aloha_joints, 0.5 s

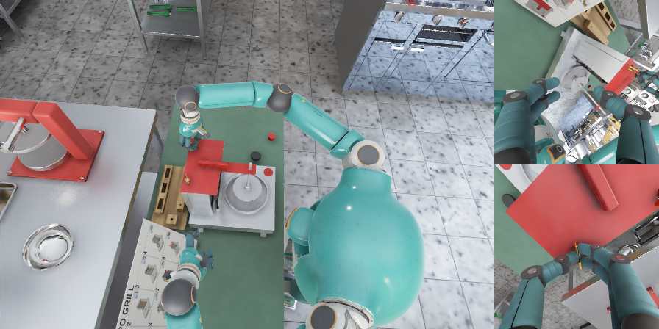R joints 100 46 -63 63 91 -100 -32, 595 -174 323, 1 4 -100, 32 94 5, 0, tips 0 -5 140, 12 8 144, -12 12 145. L joints 53 64 -14 120 -80 83 12, 421 150 335, 14 -62 -77, 63 -54 55, 51, tips 0 34 146, 12 -33 147, -12 -33 147. Torso joints 467. Base. Camera 273 290 1174, 12 -47 -88, -94 -34 5
[0.921, 1.109, -0.242, 2.090, -1.392, 1.454, 0.206, 0.40, 0.000, 0.034, 0.146, 0.012, -0.033, 0.147, -0.012, -0.033, 0.147, 1.738, 0.803, -1.104, 1.101, 1.597, -1.737, -0.557, 0.00, 0.000, -0.005, 0.140, 0.012, 0.008, 0.144, -0.012, 0.012, 0.145, 0.467, 0.000, 0.000, 0.000]

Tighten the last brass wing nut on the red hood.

[0.922, 1.108, -0.244, 2.088, -1.393, 1.454, 0.205, 0.40, 0.000, 0.034, 0.145, 0.012, -0.034, 0.147, -0.012, -0.033, 0.147, 1.736, 0.815, -1.117, 1.154, 1.575, -1.715, 0.241, 0.00, 0.000, 0.022, 0.121, 0.012, -0.019, 0.129, -0.012, -0.018, 0.129, 0.467, 0.000, 0.000, 0.000]
